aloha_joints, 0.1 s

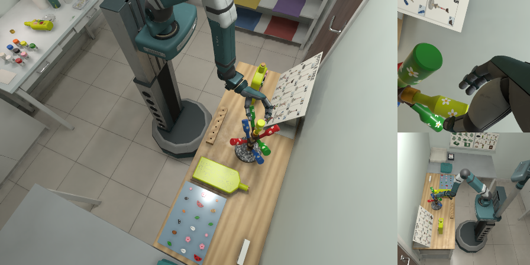R joints 16 45 127 -58 -67, 590 -181 342, 46 -71 -53, 86 52 5, 54, tips 15 13 125, 21 82 126, 4 81 125. Torso joints 858. Base. Camera 578 -658 1163, -21 34 -91, 91 42 -6
[0.285, 0.779, 2.209, -1.008, -1.170, 0.56, 0.015, 0.013, 0.125, 0.021, 0.082, 0.126, 0.004, 0.081, 0.125, 0.858, 0.000, 0.000, 0.000]

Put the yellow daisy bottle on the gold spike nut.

[0.247, 0.655, 2.339, -1.013, -1.169, 0.59, 0.015, 0.011, 0.124, 0.021, 0.083, 0.126, 0.004, 0.082, 0.125, 0.858, 0.000, 0.000, 0.000]
